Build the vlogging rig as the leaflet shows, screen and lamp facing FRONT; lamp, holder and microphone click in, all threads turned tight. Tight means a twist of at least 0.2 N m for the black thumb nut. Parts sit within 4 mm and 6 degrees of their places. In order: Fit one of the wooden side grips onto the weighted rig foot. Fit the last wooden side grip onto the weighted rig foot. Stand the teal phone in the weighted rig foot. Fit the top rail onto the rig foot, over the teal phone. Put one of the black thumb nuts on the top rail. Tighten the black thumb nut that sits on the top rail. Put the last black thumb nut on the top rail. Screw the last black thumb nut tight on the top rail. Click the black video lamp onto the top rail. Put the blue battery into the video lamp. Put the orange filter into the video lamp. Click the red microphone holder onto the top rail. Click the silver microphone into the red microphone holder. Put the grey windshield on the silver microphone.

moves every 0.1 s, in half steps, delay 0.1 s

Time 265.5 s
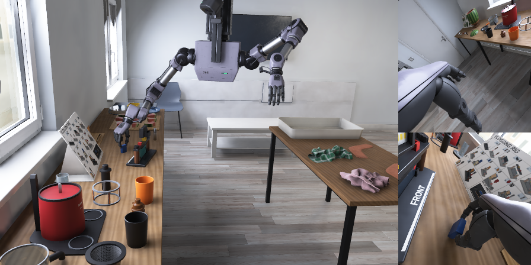C516 R391674763499600500444500417022t515521624i523572625m505543574r489540566l473538560e429608859 L599585692500600500518500598096t515512623i526395624m505394625r484394622l460398603e646493772

Rt501506499i500495499m500500499r500500499l500500499
Rt501513497i499488497m500500497r500500497l500500497
Rt502517497i499483496
R500498500m500500497r500500497
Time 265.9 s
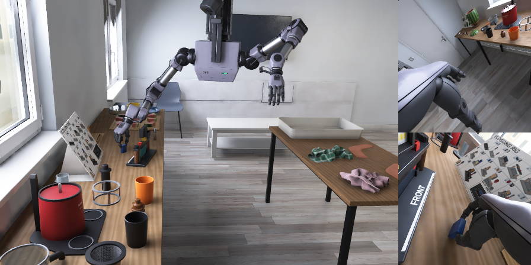C516 R391674763499600500444500417019t514522624i523570625m505544572r489540565l473538558e429608859 L599585692500600500518500598096t515512623i526395624m505394625r484394622l460398603e646493772

R500486500t503516497i499484496m500500497r500500497l500500498
R500472500m500500497r500500497l500500498
R500460500t503517496m500500497r500500497l500500498
R499456502m500500497r500500497l500500498
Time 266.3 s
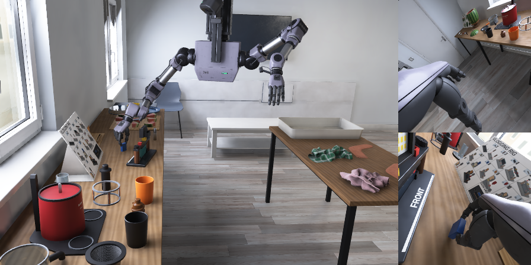C516 R391670763499600500444500417019t514523624i523570625m505544569r489540561l473538556e427606860 L599585692500600500518500598096t515512623i526395624m505394625r484394622l460398603e646493772

R498460499
R498470499m500500497r500501497l500501498
R500486500
hold
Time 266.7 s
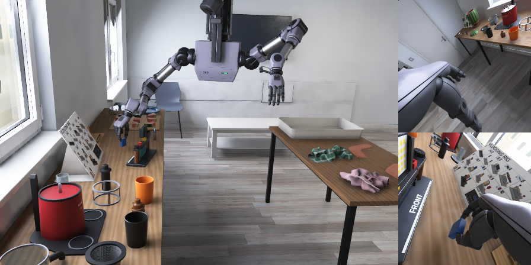C516 R390663763499600500444500417019t514523624i523570625m505544565r488541558l473538553e421599862 L599585692500600500518500598096t515512623i526395624m505394625r484394622l460398603e646493772

Ri499484495m500501498r500501499l500501498
hold
R501496498
R509482491500498500500r500501499l500501499
R519462483500494500500
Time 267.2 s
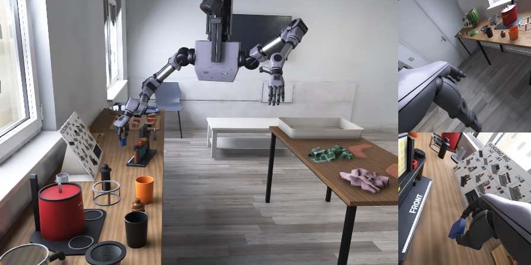C516 R390663763499600500444500417019t514523624i523570625m505545563r488542556l472539551e421599862 L599585692500600500518500598096t515512623i526395624m505394625r484394622l460398603e646493772

R529442472500490500500
R536426467501488498500
R541420463501486498500
R542416461500486500500
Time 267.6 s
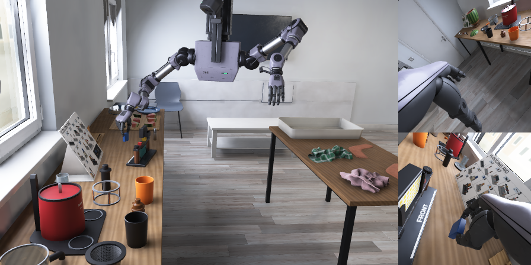C516 R396652758500600500449500414019t514523624i523570625m505545563r488543555l472540551e416594860 L599585692500600500518500598096t515512623i526395624m505394625r484394622l460398603e646493772

R544416460498486499500
R543414462498484499500
R542416461501484498500
R547420464501484498500
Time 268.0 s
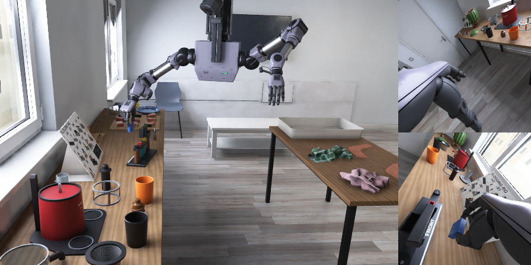C516 R406632749500600500460499408019t514523624i523570625m505545563r488543555l472540551e410590852 L599585692500600500518500598096t515512623i526395624m505394625r484394622l460398603e646493772

R566444479498482499500
R583468498498478499500
R591492509500478500500
R582506513500482500500
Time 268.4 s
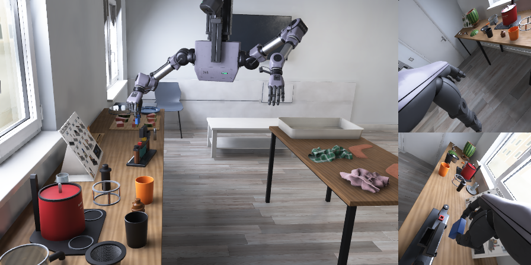C516 R421621745500600499473499404019t514523624i523570625m505545563r488543555l472540551e419602847 L599585692500600500518500598096t515512623i526395624m505394625r484394622l460398603e646493772

R553530511501488498500
R520548504
R504552502
R503542499
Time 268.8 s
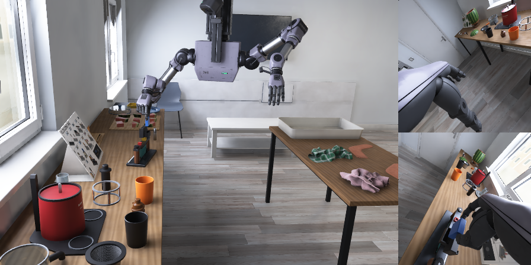C516 R430628747501600500480500402019t514523624i523570625m505545563r488543555l472540551e432613847 L599585692500600500518500598096t515512623i526395624m505394625r484394622l460398603e646493772

R497524501
hold
hold
R500500500
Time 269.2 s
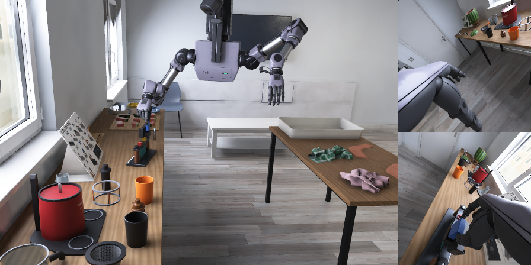C516 R430633747501600500480500402019t514523624i523570625m505545563r488543555l472540551e435615847 L599585692500600500518500598096t515512623i526395624m505394625r484394622l460398603e646493772

hold
R499506502
R496512503497502501500t505517496
R496512503
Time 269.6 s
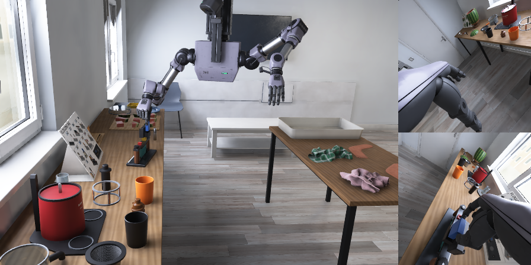C516 R430633747501600499480500402019t514523624i523570625m505545563r488543555l472540551e435615848 L599585692500600500518500598096t515512623i526395624m505394625r484394622l460398603e646493772

R500510500
R500510500
R500512500
hold
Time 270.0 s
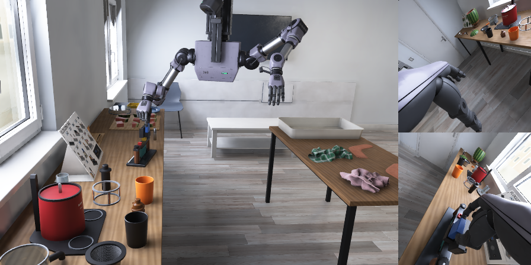C516 R430636748501600498479499402019t515523624i523570625m505545563r488543555l472540551e436615849 L599585692500600500518500598096t515512623i526395624m505394625r484394622l460398603e646493772

hold
hold
R500512500499498497500
R500524500t502517496
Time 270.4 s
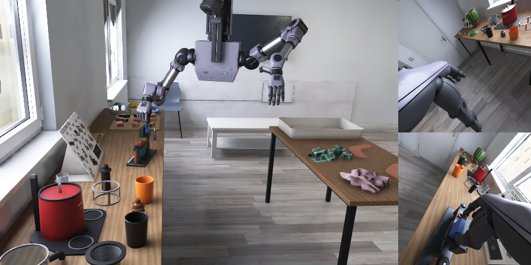C516 R430637748501600498479498402019t515523624i523570625m505545563r488543555l472540551e437616849 L599585692500600500518500598096t515512623i526395624m505394625r484394622l460398603e646493772

R499526502
R502518501498500499500
hold
hold
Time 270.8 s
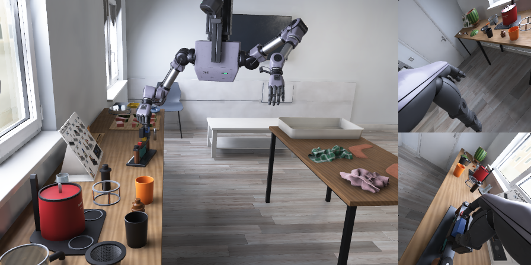C516 R430641748502600497480498402019t514523624i523570625m505545563r488543555l472540551e438616851 L599585692500600500518500598096t515512623i526395624m505394625r484394622l460398603e646493772

R500502500
hold
Rt503512497i499488497
Rt501504499i500496499
